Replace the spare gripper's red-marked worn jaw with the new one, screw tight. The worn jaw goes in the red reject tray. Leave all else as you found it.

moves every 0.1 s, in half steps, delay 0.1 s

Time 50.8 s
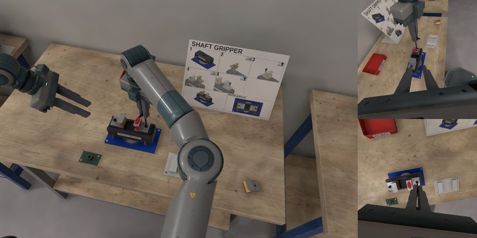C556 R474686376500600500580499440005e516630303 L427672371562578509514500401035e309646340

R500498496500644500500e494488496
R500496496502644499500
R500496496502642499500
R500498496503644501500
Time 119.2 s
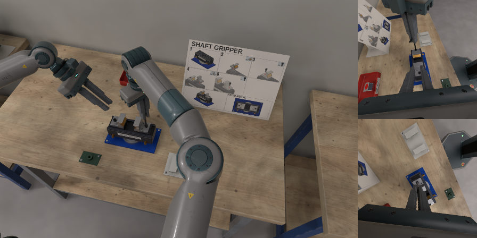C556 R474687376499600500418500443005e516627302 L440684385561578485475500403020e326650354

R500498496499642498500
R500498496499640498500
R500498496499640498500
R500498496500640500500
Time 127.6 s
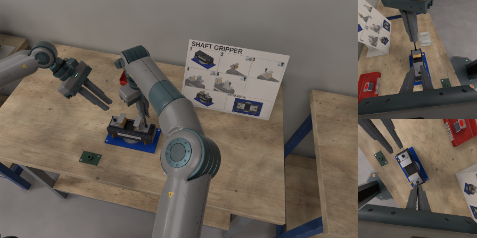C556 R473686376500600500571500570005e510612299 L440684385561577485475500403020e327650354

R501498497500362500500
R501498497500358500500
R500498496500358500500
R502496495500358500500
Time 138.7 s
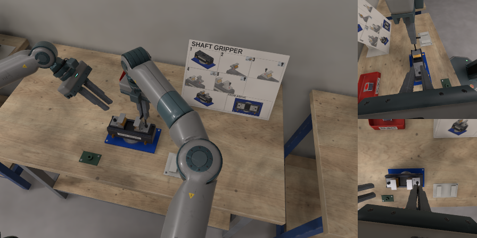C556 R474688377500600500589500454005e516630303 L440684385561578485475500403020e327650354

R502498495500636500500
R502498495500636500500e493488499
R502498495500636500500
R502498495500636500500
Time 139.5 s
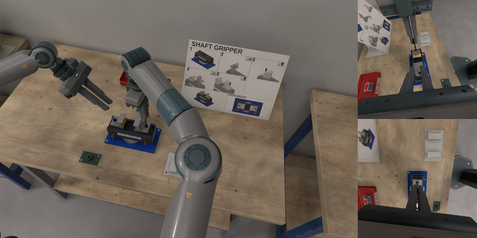C556 R474688376500600500457500410005e515626302 L440684385561578485475500403020e327650354

R499498494502636499500
R499498494500636500500
R500498496500636500500
R500498496500636500500
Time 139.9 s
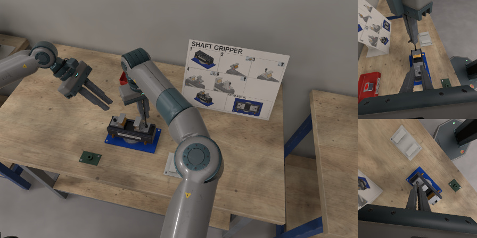C556 R474688376500600500406500466005e515624301 L440684385561578485475500403020e327650354

R500498496500638500500
R500498496500638500500e486482497
R500498496500638500500
R500498496500636500500
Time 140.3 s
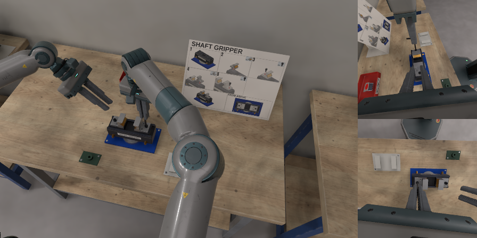C556 R474688376500600500410500543005e515621300 L440684385561578485475500403020e327650354

R498498496499636498500
R498498496500636500500
R501498497500636500500
R501498497500636500500
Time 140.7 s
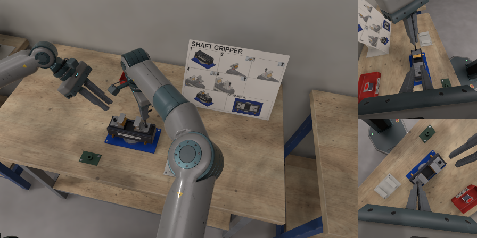C556 R473688376500600500465500594005e513617300 L440684385561578485475500403020e327650354

R501498497500638500500
R501498497500638500500
R501498497500636500500
R501496497500628500500
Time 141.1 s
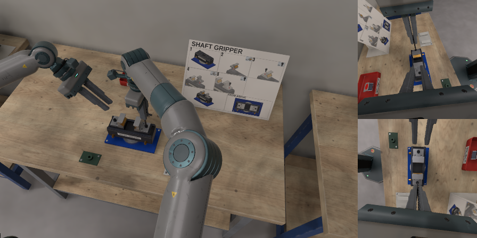C556 R473688376500600500541500591005e511614299 L440684385561578485475500403020e327650354

R501490497500592500500
R500484496500544500500
R500482496500476500500
R500488496500418500500
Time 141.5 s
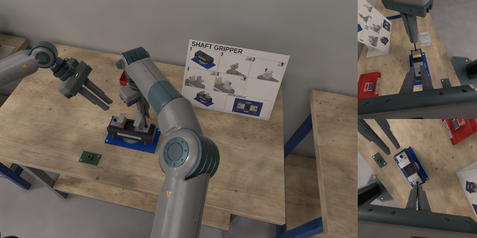C556 R473687376500600500578500563005e509612299 L440684385561578485475500403020e327650354

R502496495500380500500
R502498495500364500500
R501498497500358500500
R500498496500358500500
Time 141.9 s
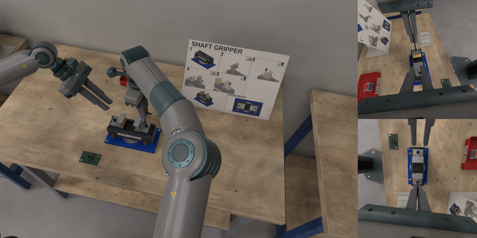C556 R473686376500600500525500597005e510614299 L440684385561578485475500403020e327650354

R500498496501358502500
R502498495501358502500
R502498495501356502500
R503498497500356500500
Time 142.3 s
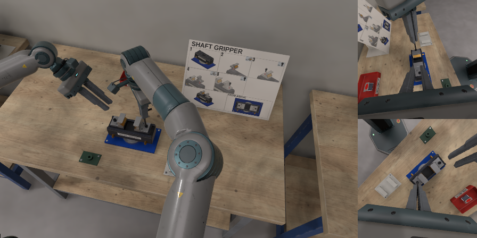C556 R473686376500600500447500585005e513618300 L440684385561578485475500403020e327650354

R502498495500356500500
R500498496500356500500
R500498496500358500500
R503498497500358500500
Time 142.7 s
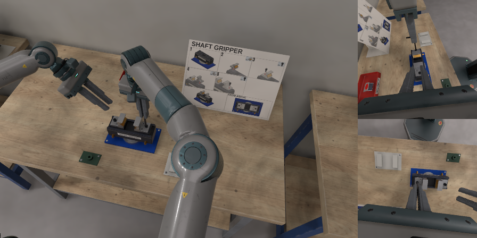C556 R473686376500600500402500518005e514621301 L440684385561578485475500403020e327650354

R503498497501356502500
R503498497501356502500e498514505
R501498497500356500500
R501498497500356500500
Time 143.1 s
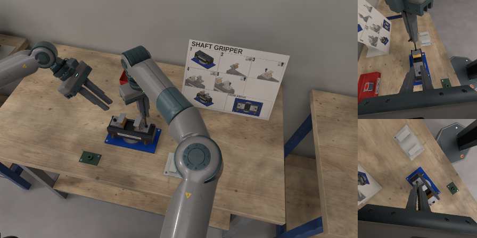C556 R474686376500600500419500441005e515624301 L440684385561578485475500403020e327650354

R501498497500356500500
R501498497500356500500
R501498497500358500500
R501498497500358500500
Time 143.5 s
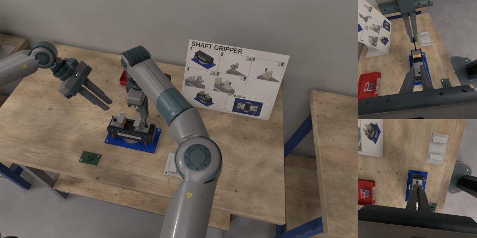C556 R474686376500600500488500401005e515625302 L440684385561578485475500403020e327650354

R501498497500358500500
R501498497500356500500
R501498497500356500500
R501498497500364500500
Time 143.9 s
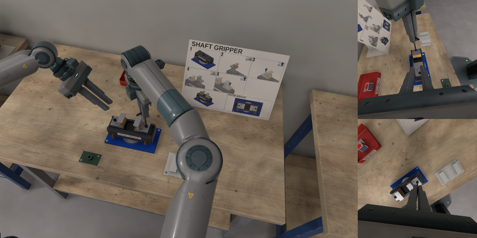C556 R474686376500600500564500423005e516628302 L440684385561578485475500403020e327650354

R500500496500402500500
R498502496500446500500
R500506496500478500500
R500508496
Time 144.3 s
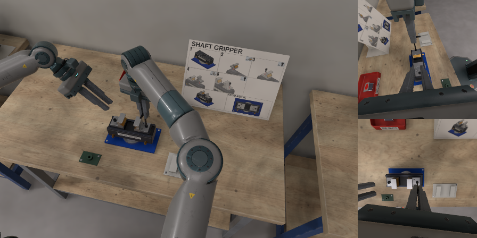C556 R474687376500600500594500465005e516629302 L440684385561578485475500403020e327650354

R501508497
hold
hold
hold
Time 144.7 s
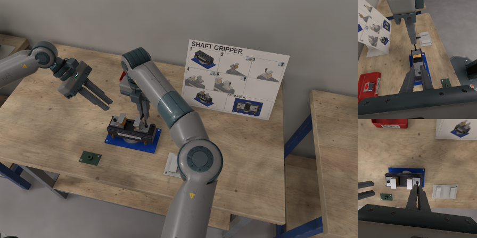C556 R474688377500600500594500467005e516630303 L440684385561578485475500403020e327650354

hold
R500496496500544500500
R502498495500588500500
R502498495500622500500
R502498495500634500500
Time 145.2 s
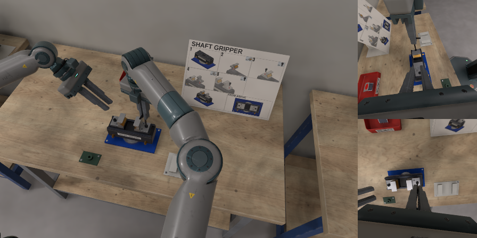C556 R474688377500600500586500449005e516630303 L440684385561578485475500403020e327650354

R502498495500636500500
R502498495500638500500
R502498495500638500500
R500498496500640500500e487484501
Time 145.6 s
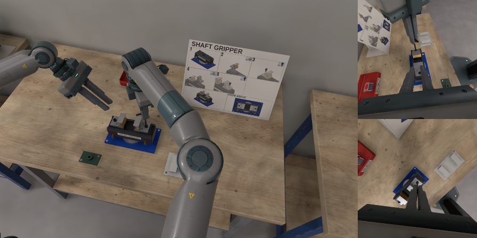C556 R474688376500600500527500404005e516629302 L440684385561578485475500403020e327650354

R500498496499640498500
R500498496499640498500
R499496494499640498500
R499496494500638500500
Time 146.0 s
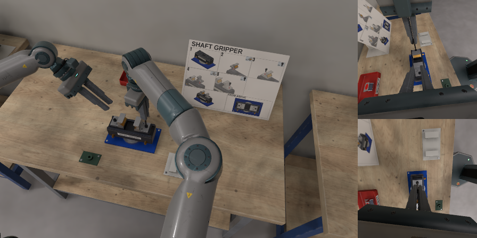C556 R474688376500600500450500413005e515626302 L440684385561578485475500403020e327650354

R500496496500638500500
R500496496500638500500
R500496496500640500500
R500496496500640500500
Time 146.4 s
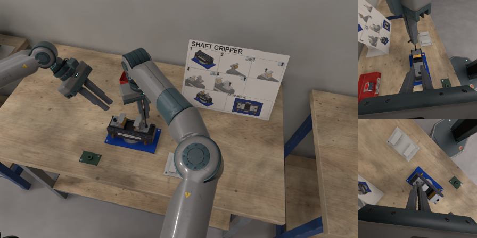C556 R474688376500600500403500474005e515623301 L440684385561578485475500403020e327650354

R500496496499640498500
R500496496500640500500
R500496496499640498500
R500498496499640498500
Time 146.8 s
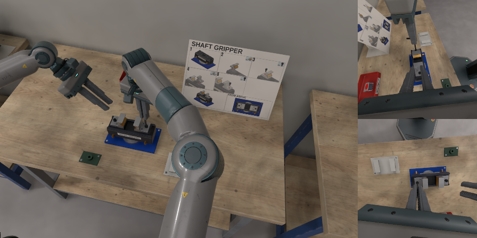C556 R474688376500600500414500551005e514621301 L440684385561578485475500403020e327650354

R498498496499638498500
R500498496500638500500
R500498496500638500500
R500496496500640500500e479480498
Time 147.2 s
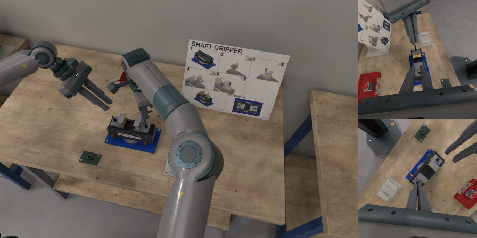C556 R473688376500600500476500597005e513618300 L440684385561578485475500403020e327650354

R501496497500640500500
R501496497499632498500
R501490497499596498500
R501484497500546500500
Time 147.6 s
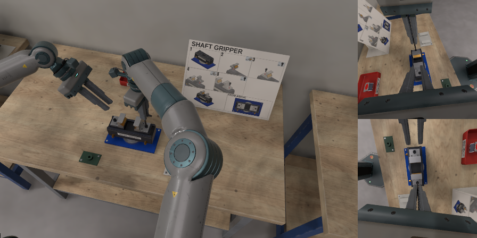C556 R473688376500600500552500585005e511614299 L440684385561578485475500403020e327650354

R500482496500476500500
R500488496501416502500
R502494495500378500500
R503498497500364500500
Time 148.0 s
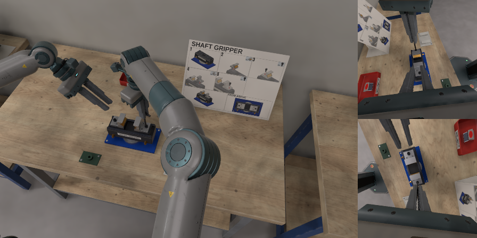C556 R473686376500600500554500584005e510613299 L440684385561578485475500403020e327650354

R502500495500360500500
R500498496500358500500
R500498496501356502500
R502498495501356502500
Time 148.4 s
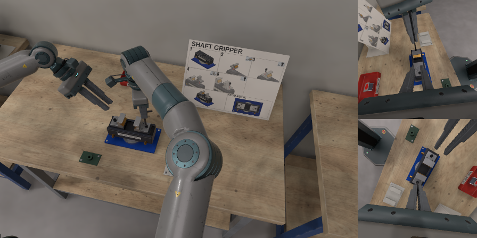C556 R473686376500600500479500598005e512617300 L440684385561578485475500403020e327650354

R503498497501358502500
R502498495500358500500
R500498496500358500500
R500498496502356499500
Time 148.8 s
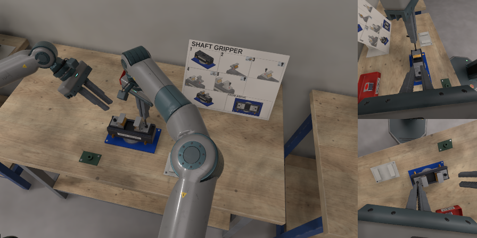C556 R474686376500600500414500552005e514620300 L440684385561578485475500403020e327650354

R503498497500356500500
R503498497500356500500
R503498497500356500500
R501498497500356500500
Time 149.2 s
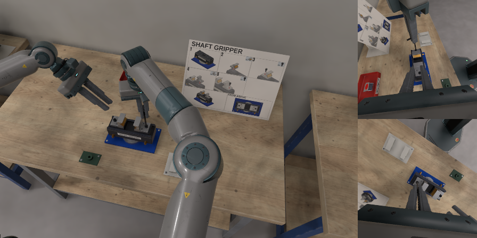C556 R474686376500600500404500473005e515623301 L440684385561578485475500403020e327650354

R501498497500356500500
R501498497500358500500
R501498497500358500500
R501498497498356501500
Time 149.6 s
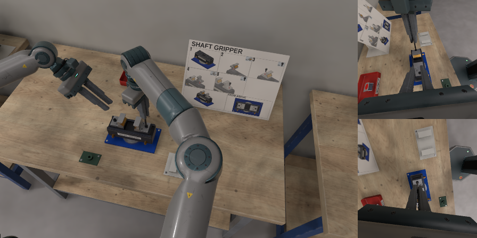C556 R474686376500600500454500411005e516626302 L440684385561578485475500403020e327650354

R501498497498356501500
R501498497500356500500
R501498497500356500500
R500498496500356500500
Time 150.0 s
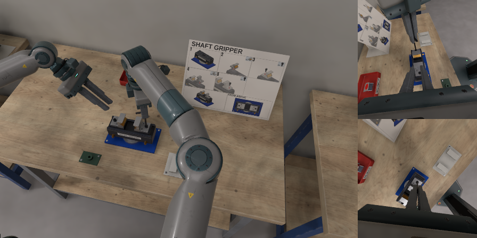C556 R474686376500600500533500406005e516628302 L440684385561578485475500403020e327650354

R498498496500356500500
R498498496500364500500
R499500498500402500500
R501504497500446500500
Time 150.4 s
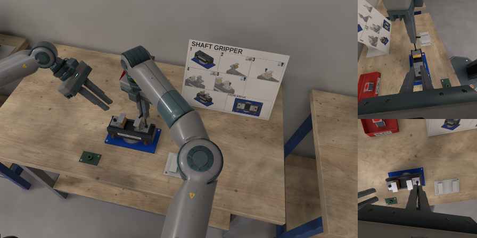C556 R474686376500600500591500459005e516630303 L440684385561578485475500403020e327650354

R501506497
R500508496
hold
hold
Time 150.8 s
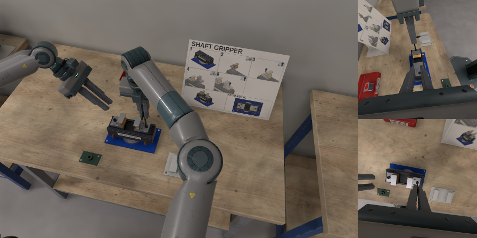C556 R474688377500600500598500482005e516631303 L440684385561578485475500403020e327650354

hold
hold
R502498495500542500500
R503498497500586500500
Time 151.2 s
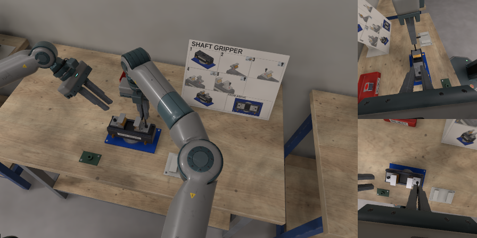C556 R474688377500600500598500481005e516631303 L440684385561578485475500403020e327650354

R502498495500620500500
R502498495500632500500e491490500
R502498495500636500500
R502498495500636500500
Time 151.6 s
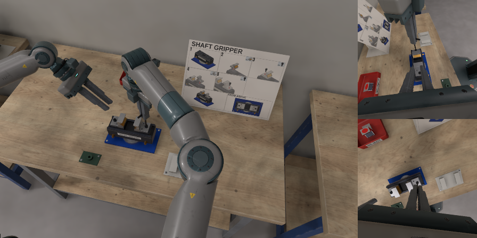C556 R474688376500600500567500426005e516630303 L440684385561578485475500403020e327650354

R502498495500636500500
R502498495500636500500
R500498496500636500500
R500498496500638500500
